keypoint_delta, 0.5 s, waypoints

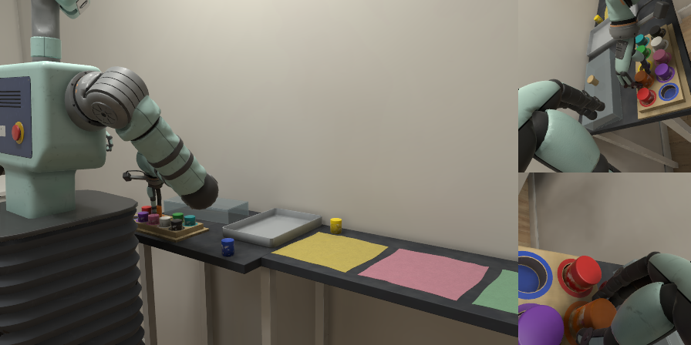R -334 380 1465, 0 100 0, -10 0 99, 26, tips 13 19 104, 18 57 105, 3 59 105. L -541 196 1549, 0 100 0, -99 0 10, 81, tips 13 10 103, 18 -89 104, 3 -90 105. Base. Camera 429, 0 18 98, 100 2 0

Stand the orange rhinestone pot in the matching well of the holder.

R500507499499500516503500486t500513497i499492498m500496498 L500500500500500500500500500
